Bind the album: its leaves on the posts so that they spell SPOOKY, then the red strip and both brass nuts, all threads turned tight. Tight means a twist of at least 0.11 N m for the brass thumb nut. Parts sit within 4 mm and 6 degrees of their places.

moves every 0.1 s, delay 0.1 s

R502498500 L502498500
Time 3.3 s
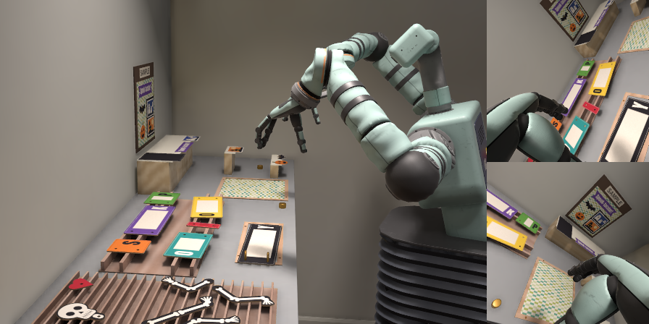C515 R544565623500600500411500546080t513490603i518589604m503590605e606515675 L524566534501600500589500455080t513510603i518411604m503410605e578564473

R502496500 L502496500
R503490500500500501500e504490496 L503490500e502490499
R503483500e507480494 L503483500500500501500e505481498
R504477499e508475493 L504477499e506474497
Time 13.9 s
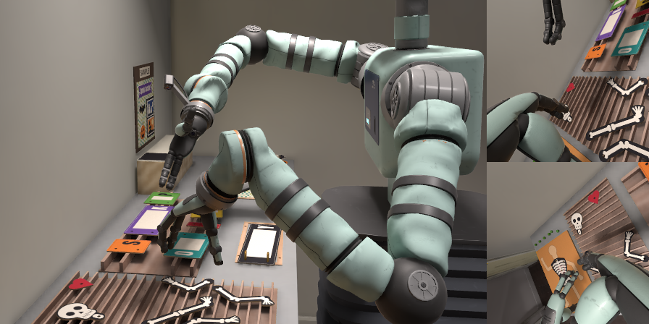C515 R473556475498485401474596486080t513469589i518610590m503611591e508512585 L483591446500600500587500450080t513510603i520411604m506410605e558585405

R477521522458533456500e504557516
R478526529463531461500e507548512
R483528531468527467500e508541510
R487526529474523473500e508534508
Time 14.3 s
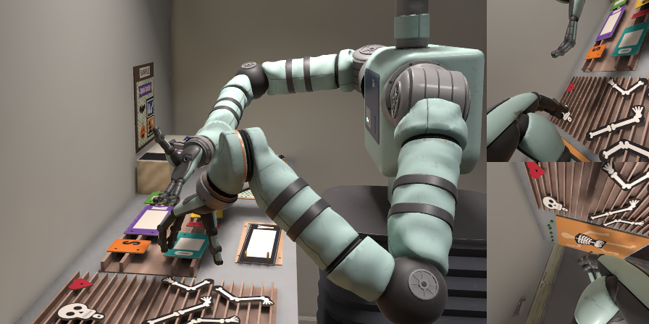C515 R460565486434457438513575435080t513469589i518610590m503611591e509535591 L483591446500600500587500450080t513510603i520411604m506410605e558585405

R491522525480518480500e507525506
R496515518486512487500e506517503
R499508510493506494500e503509501
R501501504498502498500e501503500
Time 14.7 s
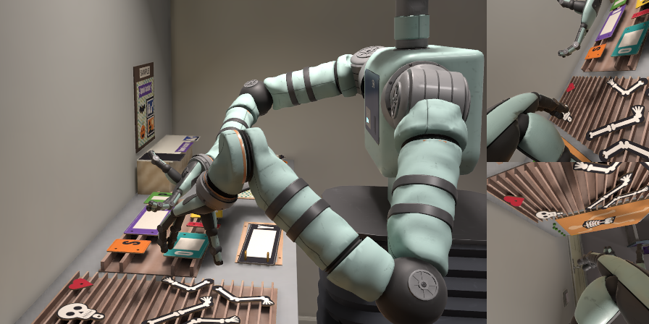C515 R456574496412465467512550414080t513469589i518610590m503611591e512547594 L483591446500600500587500450080t513510603i520411604m506410605e558585405

hold
R501498501
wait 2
R499494500497502499500
R494485500491506497500
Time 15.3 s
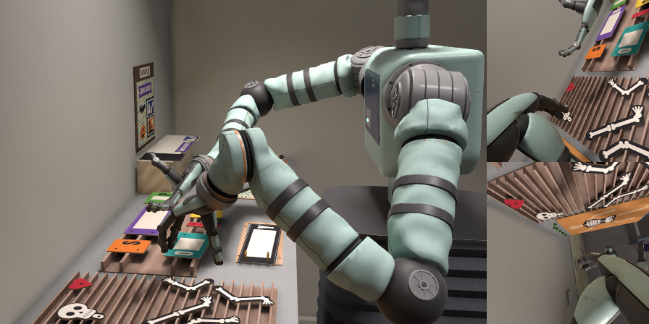C515 R455575497411466469512549414080t513469589i518610590m503611591e512548594 L483591446500600500587500450080t513510603i520411604m506410605e558585405

R487475502484510495500
R481467506476514491500
R476463515470519487500
R471463527465523484500
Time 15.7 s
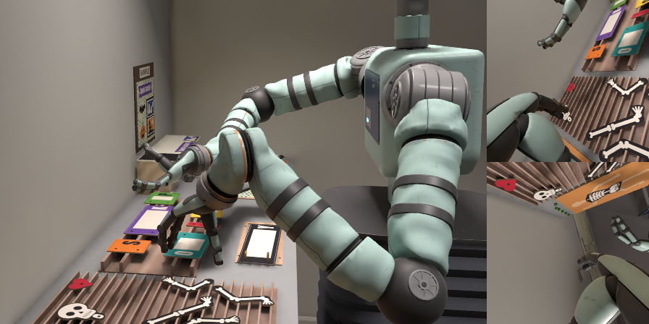C515 R449565498405470489502527404080t513469589i518610590m503611591e513552592 L483591446500600500587500450080t513510603i520411604m506410605e558585405

R469469540460526481500
R470481554457529477500
R473497566455530473500
R480514573455530471500
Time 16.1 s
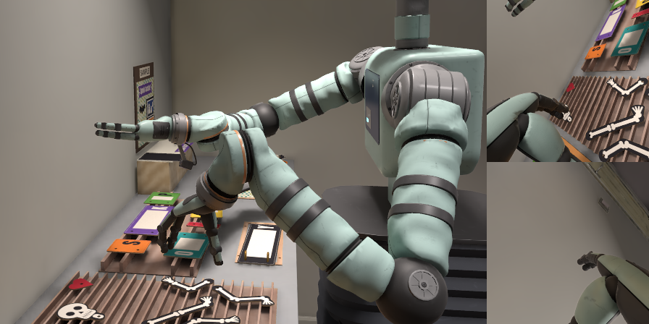C515 R435554516407508535464475410080t513469589i518610590m503611591e517562588 L483591446500600500587500450080t513510603i520411604m506410605e558585405

R490530574456529470500e518531488
R500542570458528470500e519530487
R509548562462525471500e519525488
R516549553466522473500e518521490
